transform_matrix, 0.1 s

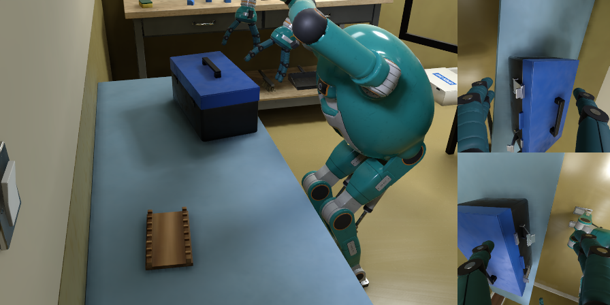R 381 -325 199, 25 26 -93, -95 -12 -29, 126, tips 0 -74 145, 12 73 146, -12 73 146. L 390 6 223, 58 6 -81, 81 9 58, 126, tips 0 74 146, 12 -73 147, -12 -73 147. Base. Camera 879 1451 788, -21 -84 -51, -97 25 0
right matrix: 0.184 -0.950 0.252 0.381 -0.957 -0.115 0.265 -0.325 -0.223 -0.290 -0.931 0.199; gripper: 0.126; thumb: 0.000 -0.074 0.145; index: 0.012 0.073 0.146; middle: -0.012 0.073 0.146
left matrix: -0.110 0.807 0.580 0.390 0.994 0.089 0.064 0.006 0.000 0.584 -0.812 0.223; gripper: 0.126; thumb: 0.000 0.074 0.146; index: 0.012 -0.073 0.147; middle: -0.012 -0.073 0.147
base: 0.000 0.000 0.000

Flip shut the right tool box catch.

right matrix: 0.190 -0.928 0.320 0.388 -0.965 -0.116 0.237 -0.315 -0.183 -0.353 -0.918 0.195; thumb: 0.000 -0.075 0.146; index: 0.012 0.072 0.146
left matrix: -0.101 0.851 0.516 0.379 0.995 0.084 0.056 0.027 0.004 0.519 -0.855 0.230
